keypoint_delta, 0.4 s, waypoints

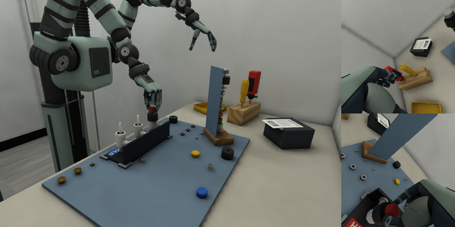R -57 226 671, 0 100 0, 80 0 -60, 13, tips 13 20 104, 12 55 105, 6 36 60, -8 34 53. L 139 33 929, 0 100 0, -96 0 27, 81, tips 13 10 103, 18 -89 104, 3 -89 105, -11 -90 102. Base. Camera 352, 1 34 94, 100 -2 0

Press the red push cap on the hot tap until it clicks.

R499496502506501493499500499t500501500i500497499m500500500r500500500 L500500500500500501500500501 B500500500
